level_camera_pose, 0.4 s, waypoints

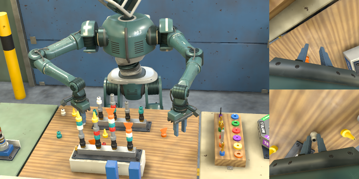R -334 1148 1657, -1 100 1, -65 -1 76, 18. L 146 1074 1422, -1 100 0, -78 -1 -63, 36. Base. Camera 1179, -3 51 86, 100 6 0
R417787664499600501435499576018 L537768606499600500422499437036 B500500500

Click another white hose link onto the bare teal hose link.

R424770657499600501435499576014 L537768606500600500422500438036
